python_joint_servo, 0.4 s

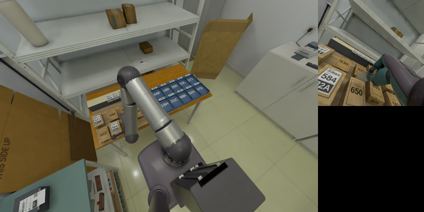R joints -12 64 27 129 32 -93 -12, 467 170 892, 57 0 -82, 82 -10 57, 0, tips 15 40 124, 17 52 126, 6 44 68, -10 41 61, -21 40 55. Torso joints 745. Base. Camera 5 121 1619, 49 -27 -83, -47 -88 0
arm.servo_j([-0.204, 1.125, 0.471, 2.247, 0.562, -1.623, -0.212])
arm.gripper.move(0.000)
arm.move_thumb(0.015, 0.040, 0.124)
arm.move_index(0.017, 0.052, 0.126)
arm.move_middle(0.006, 0.044, 0.068)
arm.move_ring(-0.010, 0.041, 0.061)
arm.move_little(-0.021, 0.040, 0.055)
torso.move(0.745)
base.move(0.000, 0.000, 0.000)

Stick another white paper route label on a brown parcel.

arm.servo_j([-0.262, 1.281, 0.421, 2.200, 0.528, -1.790, -0.120])
arm.move_thumb(0.015, 0.044, 0.122)
arm.move_index(0.018, 0.048, 0.124)
